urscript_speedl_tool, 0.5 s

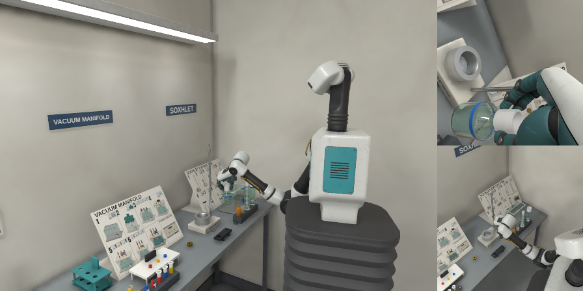R 36 518 1474, 18 88 45, -95 3 30, 23, tips 15 26 124, 24 64 125, 6 63 125, -10 43 56, -22 42 51. Base. Camera 766, 0 19 98, 100 1 0

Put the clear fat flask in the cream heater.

speedl(in_tool([0.001, 0.007, 0.005, 0.01, 0.00, 0.00]), a=5)
rq_move(235)
set_thumb([0.003, 0.000, 0.000])
set_index([0.000, 0.000, 0.000])
set_middle([0.000, 0.000, 0.000])
set_ring([0.000, 0.000, 0.000])
set_little([0.000, 0.000, 0.000])
set_base([0.003, -0.001, 0.005])
